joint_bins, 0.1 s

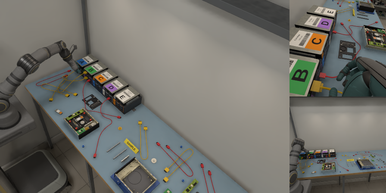R joints 13 45 45 77 119 -73 -15, 602 71 133, 53 18 -83, -28 -88 -37, 9, tips 15 23 91, 15 55 92, 6 36 62. Torso joints 563. Base. Camera -26 -1078 1203, 54 45 -72, 71 -70 10

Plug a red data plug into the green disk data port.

128 128 128 128 128 128 128 29 128 128 128 128 128 128 128 128 128 128 128 128 128
